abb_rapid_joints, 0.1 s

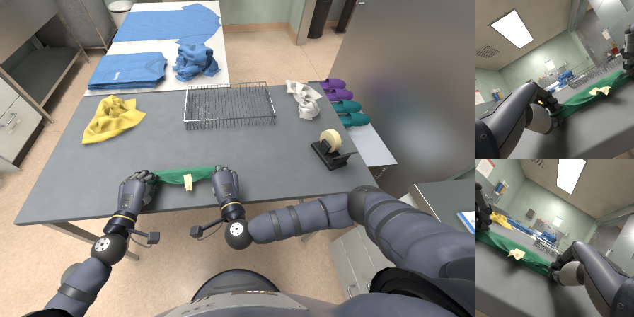R joints 41 21 -101 106 -47 -82 106, 465 35 866, 69 21 -69, 70 4 71, 0, tips 14 40 126, 21 50 125, 4 51 125, -13 47 122, -27 49 109. L joints -25 33 -12 117 -64 -13 96, 461 227 867, 70 -21 -68, -69 4 -72, 13, tips 15 -33 125, 21 -61 126, 4 -61 126, -13 -61 122, -28 -63 109. Torso joints 736. Base. Head -6 54. Camera 123 -7 1438, 58 -6 -81, -10 -99 0
T_ROB_R: MoveAbsJ [40.8,21.4,-100.7,106.3,-47.4,-82.4,106.5], vmax, fine, tool0;
T_ROB_R: g_MoveTo 0.0;
T_ROB_R: Set_thumb [13.7,40.0,125.5];
T_ROB_R: Set_index [20.7,49.6,125.4];
T_ROB_R: Set_middle [4.1,50.7,125.3];
T_ROB_R: Set_ring [-12.9,47.4,121.7];
T_ROB_R: Set_little [-27.4,48.8,109.5];
T_ROB_L: MoveAbsJ [-24.6,33.1,-11.7,117.0,-63.9,-12.6,96.2], vmax, fine, tool0;
T_ROB_L: g_MoveTo 13.5;
T_ROB_L: Set_thumb [15.0,-32.5,124.6];
T_ROB_L: Set_index [21.2,-60.7,125.7];
T_ROB_L: Set_middle [4.3,-61.3,125.9];
T_ROB_L: Set_ring [-12.5,-61.2,121.8];
T_ROB_L: Set_little [-27.7,-63.2,109.4];
Set_torso [736.3];
Set_base [0.0,0.0,0.0];
Set_head [-5.8,54.3];

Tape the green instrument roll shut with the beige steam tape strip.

T_ROB_R: MoveAbsJ [40.7,21.4,-100.7,106.4,-47.4,-82.5,106.5], vmax, fine, tool0;
T_ROB_R: Set_thumb [16.3,53.8,121.3];
T_ROB_R: Set_index [19.9,42.2,122.9];
T_ROB_R: Set_middle [4.4,48.0,124.0];
T_ROB_R: Set_little [-28.0,49.0,109.4];
T_ROB_L: MoveAbsJ [-26.6,32.3,-10.3,118.0,-65.0,-11.7,96.5], vmax, fine, tool0;
T_ROB_L: g_MoveTo 16.2;
T_ROB_L: Set_thumb [15.0,-30.5,124.5];
T_ROB_L: Set_index [21.2,-63.7,125.7];
T_ROB_L: Set_middle [4.3,-63.3,125.9];
T_ROB_L: Set_ring [-12.5,-64.2,121.7];
T_ROB_L: Set_little [-27.7,-66.2,109.4];
Set_head [-6.0,54.3];
